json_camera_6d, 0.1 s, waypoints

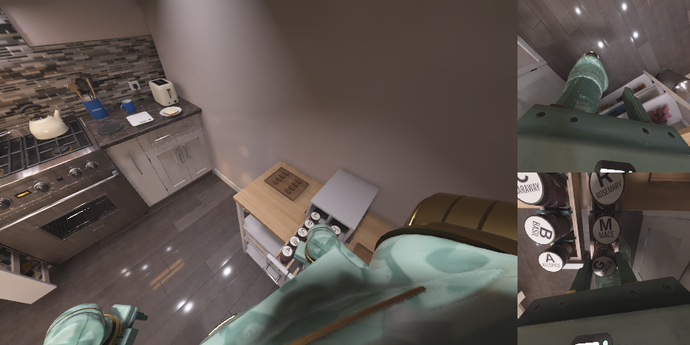R 170 333 598, 1 72 70, 87 34 -36, 40. L -336 445 465, 0 70 71, 6 -71 70, 71. Base. Head -31 45. Camera 1661, 0 -71 -70
{"right": {"position": [0.170, 0.333, 0.598], "rotation": [0.498, -0.609, 0.618, 0.867, 0.341, -0.363], "gripper": 0.040}, "left": {"position": [-0.336, 0.445, 0.465], "rotation": [-0.998, -0.040, 0.043, 0.059, -0.708, 0.704], "gripper": 0.071}, "base": [0.000, 0.000, 0.000], "head": [-0.549, 0.782]}

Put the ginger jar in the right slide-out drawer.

{"right": {"position": [0.170, 0.342, 0.607], "rotation": [0.496, -0.601, 0.626, 0.868, 0.337, -0.365], "gripper": 0.030}, "left": {"position": [-0.336, 0.444, 0.465], "rotation": [-0.999, -0.037, 0.035, 0.051, -0.708, 0.704], "gripper": 0.071}, "base": [0.000, 0.000, 0.000], "head": [-0.546, 0.781]}
